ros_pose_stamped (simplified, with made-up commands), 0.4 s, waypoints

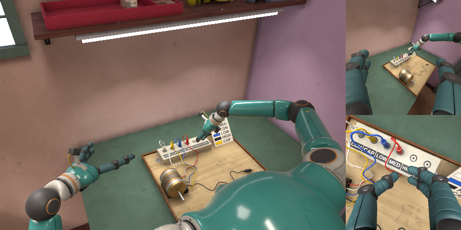R 616 -199 118, 38 23 -90, 46 -89 -3, 16, tips 0 -17 146, 12 16 147, -12 16 147. L 377 277 412, 61 -78 -16, -76 -63 14, 126, tips 0 75 145, 12 -74 147, -12 -74 147. Base. Camera -230 357 951, 74 -36 -57, -44 -90 0
right_pose: {position: {x: 0.6164, y: -0.1990, z: 0.1177}, orientation: {x: -0.947, y: -0.227, z: -0.218, w: 0.068}}
right_gripper: {position: 0.0160}
right_thumb: {thumb_x: 0.0000, thumb_y: -0.0172, thumb_z: 0.1456}
right_index: {index_x: 0.0115, index_y: 0.0162, index_z: 0.1470}
right_middle: {middle_x: -0.0115, middle_y: 0.0156, middle_z: 0.1468}
left_pose: {position: {x: 0.3770, y: 0.2772, z: 0.4122}, orientation: {x: 0.707, y: -0.284, z: 0.562, w: 0.323}}
left_gripper: {position: 0.1261}
left_thumb: {thumb_x: 0.0000, thumb_y: 0.0751, thumb_z: 0.1454}
left_index: {index_x: 0.0115, index_y: -0.0741, index_z: 0.1465}
left_middle: {middle_x: -0.0115, middle_y: -0.0741, middle_z: 0.1465}
base: {forward: 0.0000, left: 0.0000, turn_left: 0.000}

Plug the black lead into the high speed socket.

right_pose: {position: {x: 0.5423, y: -0.2499, z: 0.1247}, orientation: {x: -0.954, y: -0.280, z: -0.066, w: -0.078}}
right_gripper: {position: 0.0159}
right_thumb: {thumb_x: 0.0000, thumb_y: -0.0170, thumb_z: 0.1453}
right_index: {index_x: 0.0115, index_y: 0.0169, index_z: 0.1468}
right_middle: {middle_x: -0.0115, middle_y: 0.0155, middle_z: 0.1466}
left_pose: {position: {x: 0.3772, y: 0.2772, z: 0.4121}, orientation: {x: 0.707, y: -0.284, z: 0.562, w: 0.323}}
base: {forward: 0.0001, left: 0.0001, turn_left: 0.000}
